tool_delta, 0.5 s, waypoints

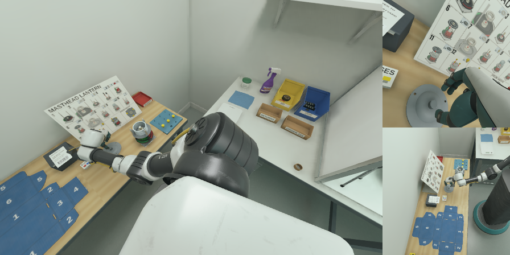R -510 679 367, 0 100 0, -62 0 78, 38, tips 15 21 124, 24 73 125, 6 74 125, -10 40 66, -21 39 59. Base. Head -69 54. Camera 1553, 0 81 59, 100 0 0

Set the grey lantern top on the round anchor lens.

R501499517500500497493t500503500i500496500m500496500r500500500l500501500 B500500500 E500500
